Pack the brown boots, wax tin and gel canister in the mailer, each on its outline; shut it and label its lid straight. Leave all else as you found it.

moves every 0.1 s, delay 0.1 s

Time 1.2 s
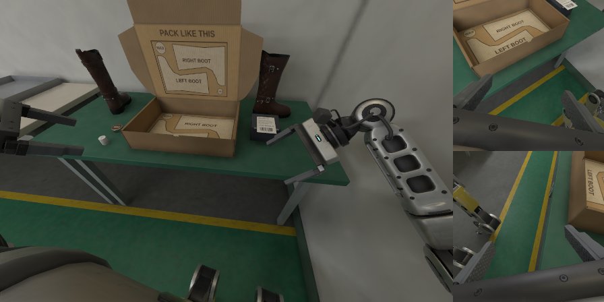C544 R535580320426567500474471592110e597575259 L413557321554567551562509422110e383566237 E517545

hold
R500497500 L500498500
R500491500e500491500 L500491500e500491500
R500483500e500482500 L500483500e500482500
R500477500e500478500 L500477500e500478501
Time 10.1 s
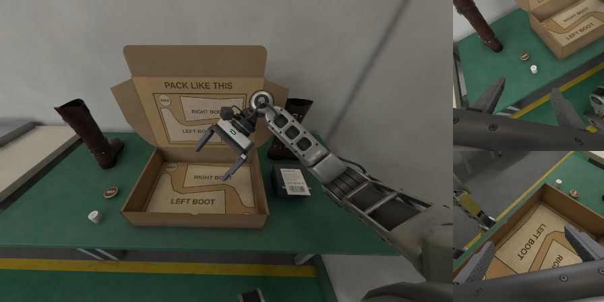C542 R487581325435567464433471568110e571576301 L373563267522567571565544438072e394570182 E488542

L481516500510529530500
L481518499510531532500
L481519498510531533500
L483520499511531533500
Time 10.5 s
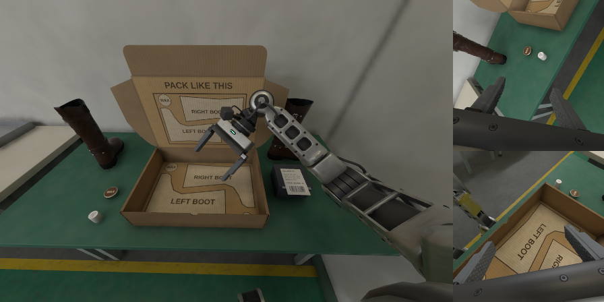C542 R487581325435567464433471568110e571576301 L365571267523568570507571430072e395573184 E488542

L490522500511531533500e504505501
L499522503510532533500
L509519507510532534500
L516515512511532534500
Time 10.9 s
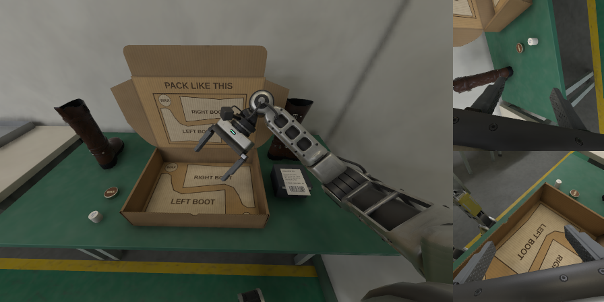C542 R487581325435567464433471568110e571576301 L362580268523567570443568454072e397576185 E488542

L520511515511532533500
L520510516510532533500
L519510517511531533500
L519510517511531533500
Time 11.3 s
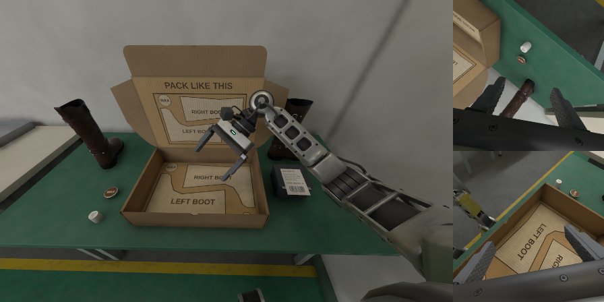C542 R487581325435567464433471568110e571576301 L369585273523568570407537494072e399579185 E488542

L518510518510532533500
L517510519510532533500
L516510519511532533500
L516510519511532533500
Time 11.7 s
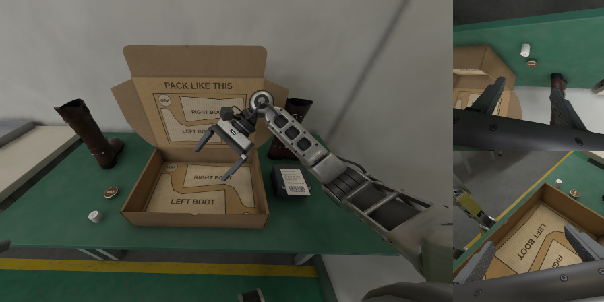C542 R487581325435567464433471568110e571576301 L378590282523568570414480547072e401582188 E488542

L515511519511531533500
L515511520510531534500
L513511520508528536500
L511512519506525538500
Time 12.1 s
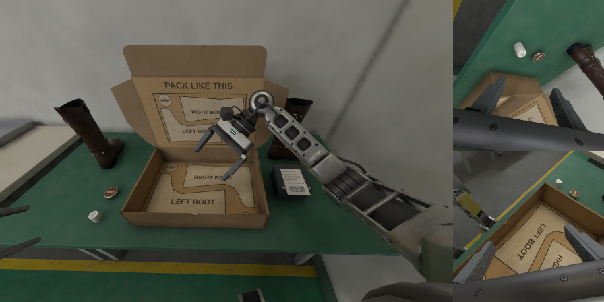C542 R487581325435567464433471568110e571576301 L385595291521568570465438571072e399581190 E488542

L510512519504524539500
L509512519503524539500
L508512520501524538500
L508512519499524538500
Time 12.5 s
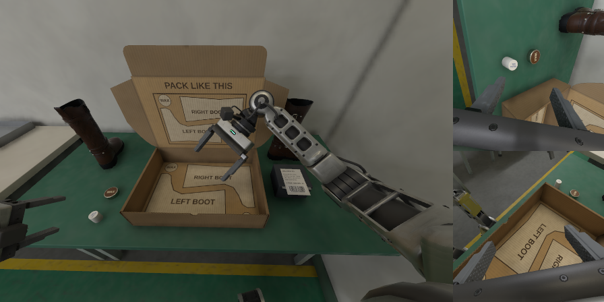C542 R487581325435567464433471568110e571576301 L389601300505572569532433567072e393577193 E488542

L507511518497523536500
L507512518496520533500e483490523
L506515522494513529500e492504533
L506519527493505525500e504521542
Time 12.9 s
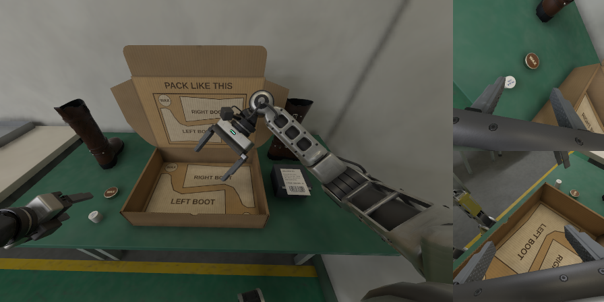C542 R487581325435567464433471568110e571576301 L393606308488574566579467552072e386573204 E488542

L507523532494496520500e519535549
L507525534495489517500e530539552
L505518527497490512500e526528540
L501512516499493507500
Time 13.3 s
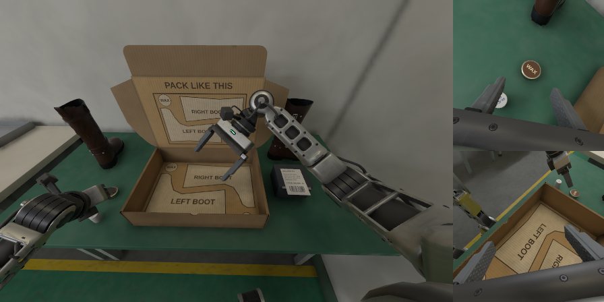C542 R487581325435567464433471568110e571576301 L395615320464573558581494558072e393585220 E488542

L499507506
L499502502500499501500
hold
hold
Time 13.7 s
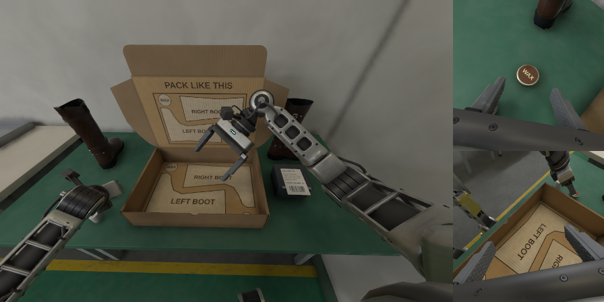C542 R487581325435567464433471568110e571576301 L395618325455571555578500563072e397589227 E488542

hold
hold
L500500499
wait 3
L494509506
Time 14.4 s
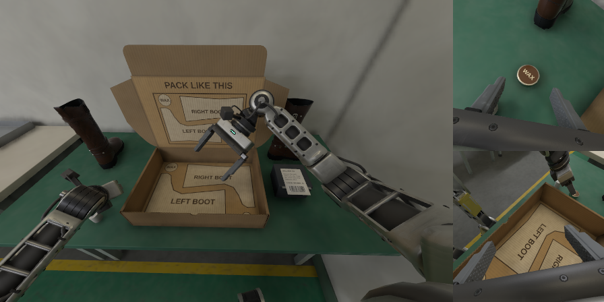C542 R487581325435567464433471568110e571576301 L395618325455571555578500563072e397589226 E488542

L488518513
L487521516
L488519516
L490516513
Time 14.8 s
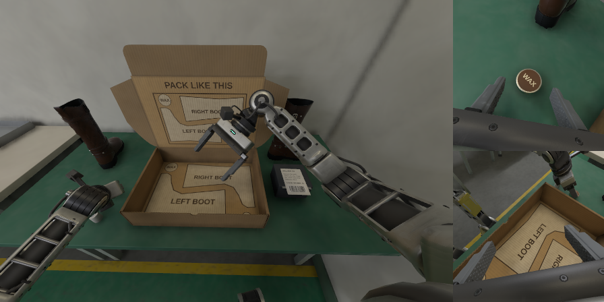C542 R487581325435567464433471568110e571576301 L390625330455571555578500563072e399590230 E488542

L492512510
L496507505
hold
hold
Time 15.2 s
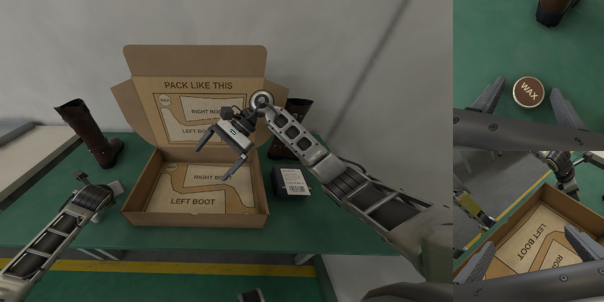C542 R487581325435567464433471568110e571576301 L387629334455571555578500563072e400590232 E488542

L500500500500500499471
hold
hold
hold
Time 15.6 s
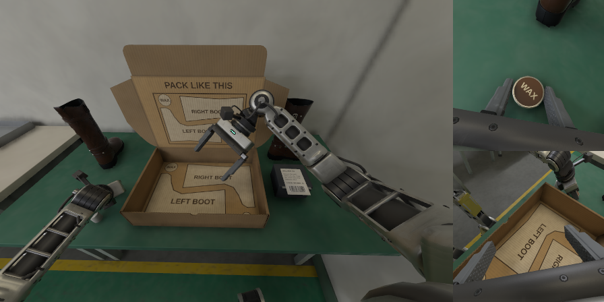C542 R487581325435567464433471568110e571576301 L387629334456571555578499563046e400590232 E488542

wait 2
L501488500500501501500
L503476501501501501500
L512467506503504502500
L523463512506507502500e500499504
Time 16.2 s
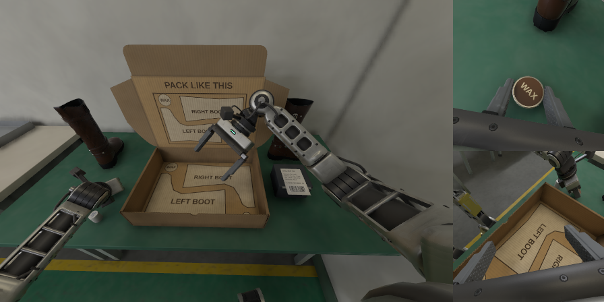C542 R487581325435567464433471568110e571576301 L388623334456570557579500562046e398588233 E488542

L531462516507509502500e504501508
L536464519507509501500
L539468521507509500500
L541472524506509499500
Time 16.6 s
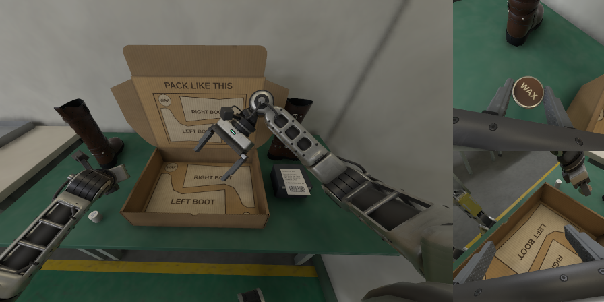C542 R487581325435567464433471568110e571576301 L403607341463562569586496551046e400589238 E488542

L543478526505509499500
L544485528503508499500
L543495530500507499500e525501532
L541504531496507500500e528499533
